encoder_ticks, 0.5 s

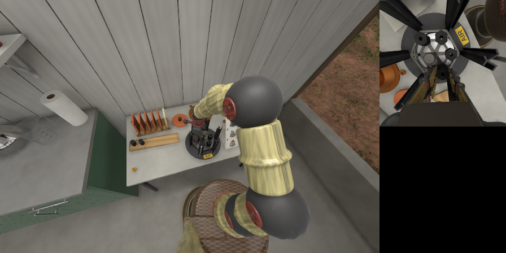R joints -19 6 39 103 -1 32 123, 471 154 121, 0 -1 -100, -97 23 0, 31. Torso joints 186. Base. Camera 46 195 924, 54 1 -84, 3 -100 0
1827,2114,2490,3225,2037,2411,3451,31,186,0,0,2048

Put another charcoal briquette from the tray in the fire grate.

1827,2126,2499,3221,2037,2394,3451,26,186,0,0,2048
